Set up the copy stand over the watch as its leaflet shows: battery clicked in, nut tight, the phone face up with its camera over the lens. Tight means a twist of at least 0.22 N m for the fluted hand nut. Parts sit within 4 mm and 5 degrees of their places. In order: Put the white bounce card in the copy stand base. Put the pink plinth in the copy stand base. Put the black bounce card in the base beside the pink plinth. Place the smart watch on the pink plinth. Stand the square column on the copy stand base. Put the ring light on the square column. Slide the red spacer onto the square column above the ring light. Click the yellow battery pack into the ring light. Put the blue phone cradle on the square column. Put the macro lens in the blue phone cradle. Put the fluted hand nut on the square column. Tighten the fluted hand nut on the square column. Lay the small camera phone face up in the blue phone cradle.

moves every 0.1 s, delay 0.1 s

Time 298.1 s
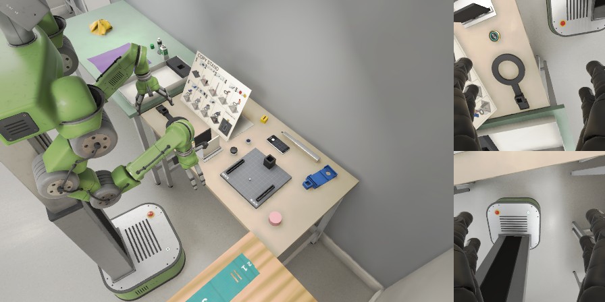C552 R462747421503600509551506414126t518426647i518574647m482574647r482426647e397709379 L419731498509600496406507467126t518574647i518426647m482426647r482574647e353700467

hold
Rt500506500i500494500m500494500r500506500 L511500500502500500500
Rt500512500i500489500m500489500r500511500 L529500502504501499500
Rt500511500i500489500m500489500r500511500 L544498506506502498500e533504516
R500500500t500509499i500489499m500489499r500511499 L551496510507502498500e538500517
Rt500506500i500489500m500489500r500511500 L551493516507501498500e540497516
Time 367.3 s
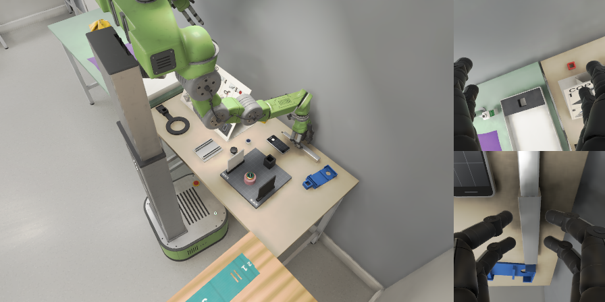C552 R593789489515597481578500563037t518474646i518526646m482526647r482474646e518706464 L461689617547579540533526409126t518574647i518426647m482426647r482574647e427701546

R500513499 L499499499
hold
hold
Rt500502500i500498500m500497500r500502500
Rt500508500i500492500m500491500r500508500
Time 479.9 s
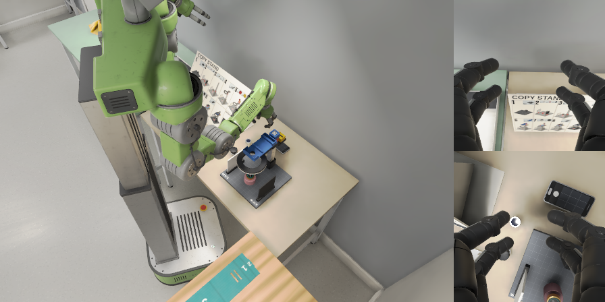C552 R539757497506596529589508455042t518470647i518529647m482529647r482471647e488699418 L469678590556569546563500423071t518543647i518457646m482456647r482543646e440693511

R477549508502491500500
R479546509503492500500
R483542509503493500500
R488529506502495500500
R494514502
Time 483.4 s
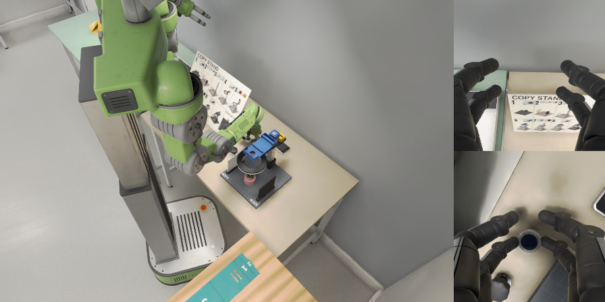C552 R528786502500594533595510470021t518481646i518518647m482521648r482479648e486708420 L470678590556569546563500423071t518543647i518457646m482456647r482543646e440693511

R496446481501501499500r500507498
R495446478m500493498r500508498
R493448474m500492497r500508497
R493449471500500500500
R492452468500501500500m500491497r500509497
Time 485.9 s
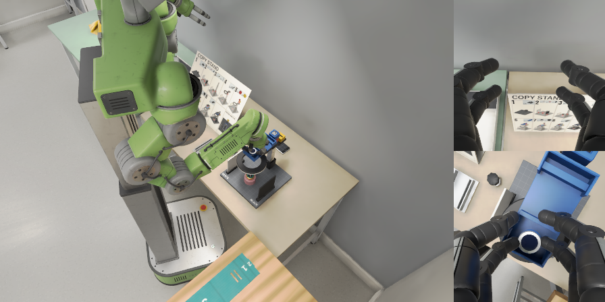C552 R526737443508593535594505466021t518481646i518518647m482520647r482480647e457701385 L469678590556569546563500423071t518543647i518457646m482456647r482543646e440693511

Rr500515495
hold
Rm500483494r500516495
Rt500494500i500506500m500490495r500509496
Rt500492500i500509500m500493496r500506496
Rm500495496r500504496
Rt500496500m500495497r500503497
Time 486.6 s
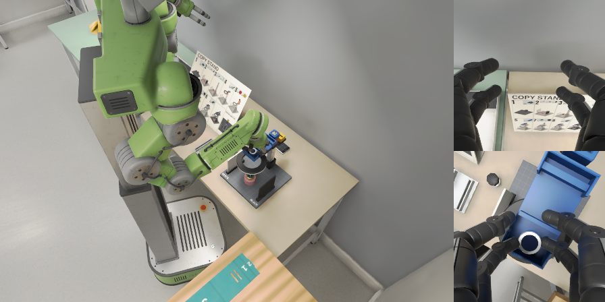C552 R526737443508593535594505466032t518475646i518524647m482521646r482480646e457702385 L469678590556569546563500423071t518543647i518457646m482456647r482543646e440693511

Rm500496498r500502498
R499501498m500497499r500501500
Rm500498499r500499500
R500501498m500499500r500498501
R500501497m500501500r500497501
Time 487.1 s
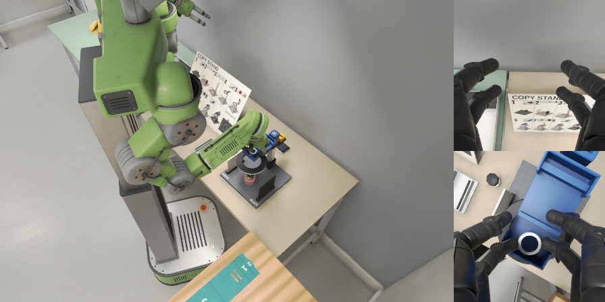C552 R526738443508593535594505466038t518473646i518527647m482522645r482479644e457702385 L469678590556569546563500423071t518543647i518457646m482456647r482543646e440693511

R501501497m500501501r500496502
Rm500502501r500496502
Rm500503501r500495502
R499501498m500505501
Rm500506502r500495502
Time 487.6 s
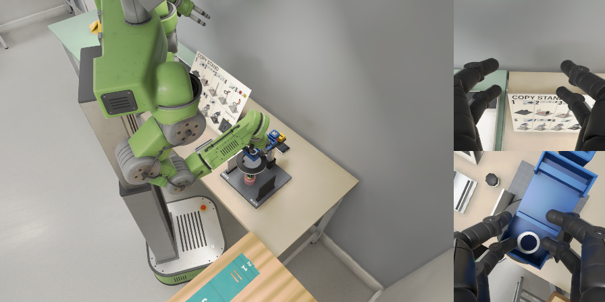C552 R527738443508593535594505466038t518473646i518527647m482522645r482476646e457702385 L469678590556569546563500423071t518543647i518457646m482456647r482543646e440693511

Rr500495501
Rm500506502r500494501
hold
R499502498500500500500m500506502r500494501
R497497500
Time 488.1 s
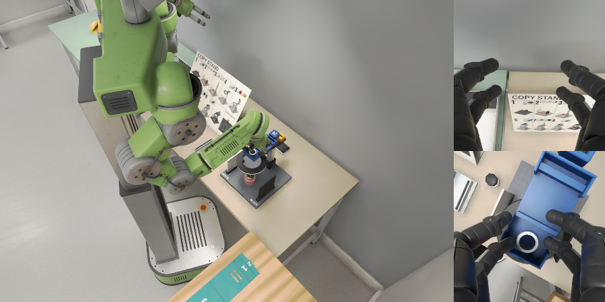C552 R527737443508593535594505466038t518473646i518527647m482525646r482474647e457702385 L469678590556569546563500423071t518543647i518457646m482456647r482543646e440693511

R495489503499498500500
R490484513497495499500r500495501
R484483527495492498500m500498499
R479491537493490498500r500499500
R478501539492489498500m500497499r500502499
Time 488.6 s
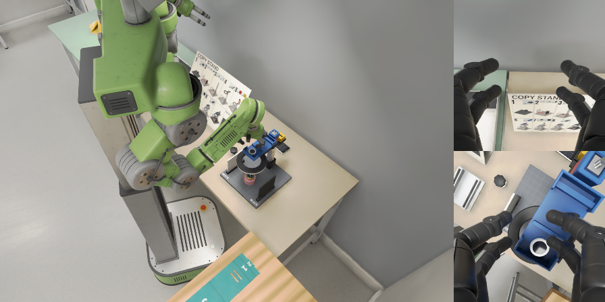C552 R522732450507595530596501474038t518473646i518527647m482529647r482469648e460699386 L469678590556569546563500423071t518543647i518457646m482456647r482543646e440693511

R479515537493488498500r500503499
R480528534493487498500r500503499
R483539530492487499500e512514519 Le500499500
R485545527492487500500
R487548524493486500500
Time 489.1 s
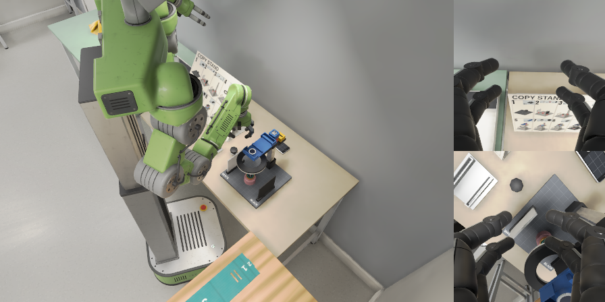C552 R512744469505599516600496496038t518473646i518527647m482527647r482473646e469701394 L469678590556569546563500423071t518543647i518457646m482456647r482543646e440693511

R489550522493486500500
R492552520493486500500
R494552520493486501500
R496550517495487501500
R498544513497490501500
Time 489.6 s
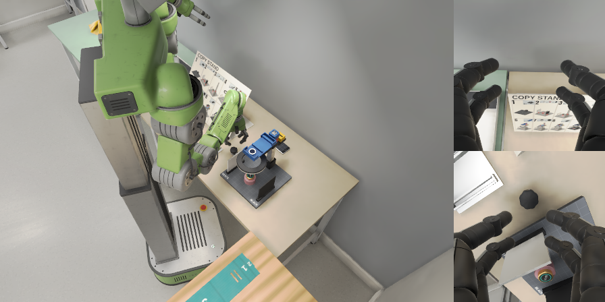C552 R508771480501600502598499521038t518473646i518527647m482527647r482473646e474707407 L469678590556569546563500423071t518543647i518457646m482456647r482543646e440693511

R500532508498494501500
R500515503
hold
hold
R500500498
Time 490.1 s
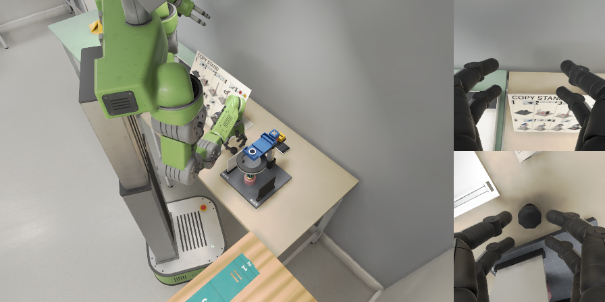C552 R508781483500600499596501528038t518473646i518527647m482527647r482473646e477709414 L470678590556569546563500423071t518543647i518457646m482456647r482543646e440693511

R500506499e500495500
R500516499501500499500
R500523499
R500524498501500500500
R500517499
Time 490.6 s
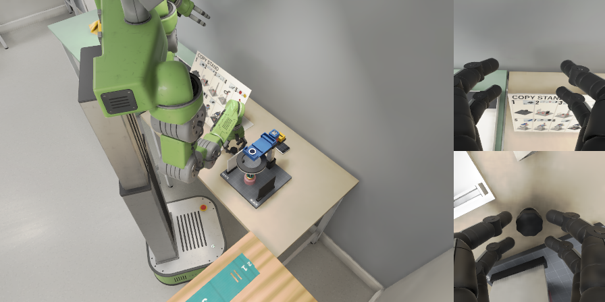C552 R508788483500600500596500528038t518473646i518527647m482527647r482473646e477709414 L469678590556569546563500423071t518543647i518457646m482456647r482543646e440692510

hold
R499502499
hold
Rt500505500i500494500m500494500r500505500
Rt500511500i500489500m500488500r500511500
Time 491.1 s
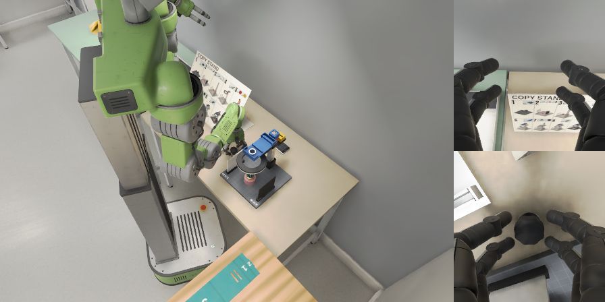C552 R508792483500600501596500528038t518473646i518527647m482527647r482473646e477710414 L469678590556569546563500423071t518543647i518457646m482456647r482543646e440692510

Rt500511500i500488500m500488500r500512500
Rt500502500i500498499m500498499r500502500
Rt500509496i500485494m500485494r500514495
Rt500521490i500469484m500468483r500530484
Rt500532482i500457473m500456472r500543472
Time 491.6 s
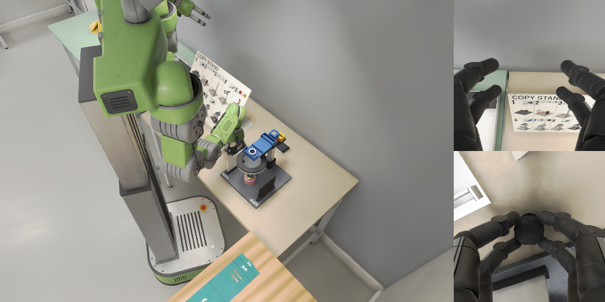C552 R508792483500600501596500528017t518483646i518516645m482516646r482483646e477710414 L469678590556569546563500423071t518543647i518457646m482456647r482543646e440692510

Rr500542472
Rm500460473
Rt498526485i500462474r500541473
Rt497524486i500463475m500461474r500541474
Rt497523487i500463476m500462475r500540475
hold
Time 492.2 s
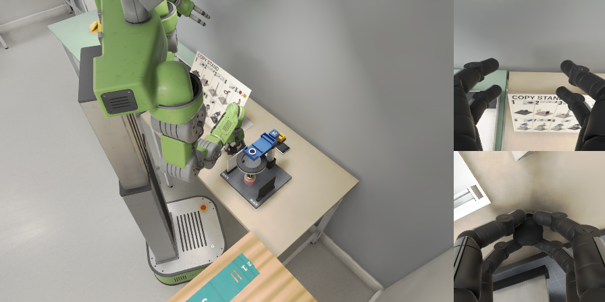C552 R508792483500600501596500528007t521489643i518512644m482513645r482484645e477710414 L469678590556569546563500423071t518543647i518457646m482456647r482543646e440692510

R502491498500499500500t497522487i500464477r500539476
R507477496500498500500i500465477m500463476
R513463494501495500500
R518454492500490500500
R519449491499487500500
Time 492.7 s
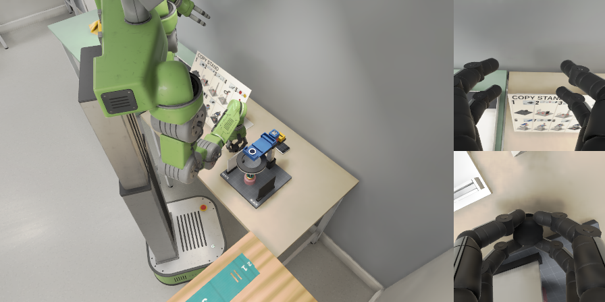C552 R511784482500600501595499531007t521489644i518512644m482513645r482484645e477708412 L469678590556569546563500423071t518543647i518457646m482456647r482543646e440692510

R519447491499485500500
R518447491499485500500
R517447491499485500500e507485503
R518447490499486500500e508485504
R519448489499485500500
